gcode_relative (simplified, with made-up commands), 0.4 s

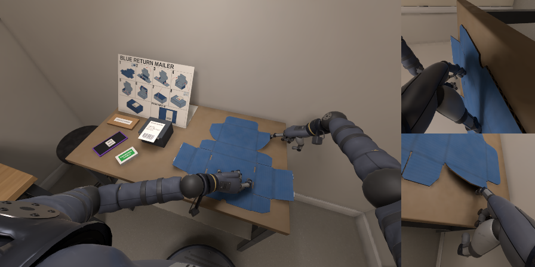R 678 -236 3, -5 -13 -99, 39 91 -14, 51, tips 17 24 106, 26 136 102, 6 43 74, -10 40 66, -22 40 59. L 442 -14 9, 77 -11 -62, 8 99 -7, 96, tips 7 13 122, 18 -106 124, 6 -107 125, -10 -40 66, -21 -39 60. Base. Head 17 49. Camera 120 25 616, 63 19 -75, 30 -96 0

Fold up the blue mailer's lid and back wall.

T1 G91 G1 X-24.5 Y31.0 Z0.2 A0.0 B0.0 C0.0 S54.5
T1 M100 (index) 1.0 6.2 -4.5
T2 G91 G1 X-0.7 Y0.2 Z-0.4
T2 M100 (thumb) 6.1 -1.1 0.4
T2 M100 (index) 1.7 0.0 -0.1
